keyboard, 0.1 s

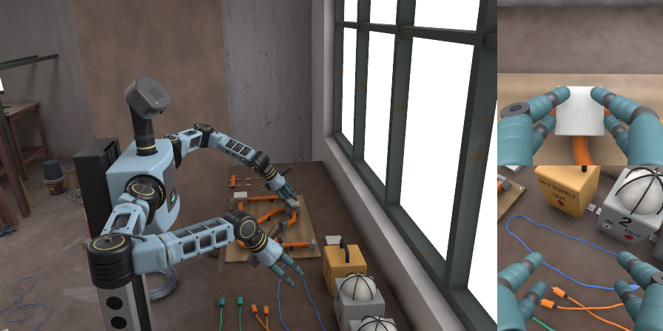R 58 661 937, 49 82 29, 51 0 -86, 80, tips 19 -48 131, 19 48 131, -19 48 131, -19 -48 131. L 137 752 1568, 59 81 1, 1 1 -100, 21, tips 19 19 131, 19 -19 131, -19 -35 132, -19 35 132. Base. Camera 832, -2 35 94, 100 6 0

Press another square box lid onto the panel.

L> f3 j1 x1
